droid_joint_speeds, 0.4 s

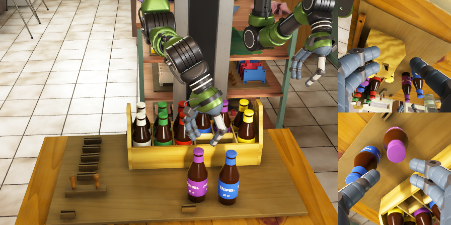R joints -17 40 64 26 -74 138, 705 18 968, -1 0 -100, -52 -85 0, 38, tips 0 -28 145, 12 27 146, -12 27 146. L joints 29 -6 139 15 -91 -166, 425 322 1024, 17 -30 -94, 87 49 0, 39, tips 0 29 145, 12 -27 146, -12 -27 146. Torso joints 664. Base. Camera 1645 1 1599, -86 -7 -51, -8 100 0

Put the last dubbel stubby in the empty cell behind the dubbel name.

[0.03, 0.04, -0.14, 0.03, 0.07, -0.07, 0.69, 0.000, 0.000, 0.000, 0.000, 0.000, 0.000, 0.000, 0.000, 0.000, 0.00, 0.00, 0.00, 0.00, 0.00, 0.00, 0.70, 0.000, 0.000, 0.000, 0.000, 0.000, 0.000, 0.000, 0.000, 0.000, 0.000, 0.000, 0.000, 0.000]
